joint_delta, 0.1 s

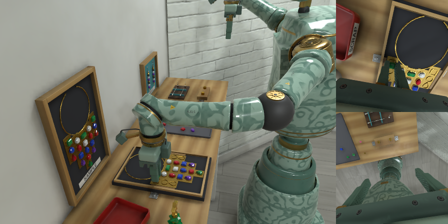R joints 126 31 -79 117 -101 126 -134, 333 -100 300, 0 0 -100, 0 -100 0, 110. L joints 76 68 -69 68 117 -108 33, 489 558 40, -1 0 -100, 0 -100 0, 14. Torso joints 323. Base. Camera 301 1080 558, 23 -84 -49, -97 -25 -4

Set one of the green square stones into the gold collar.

L493496500494494511490493 B500500500
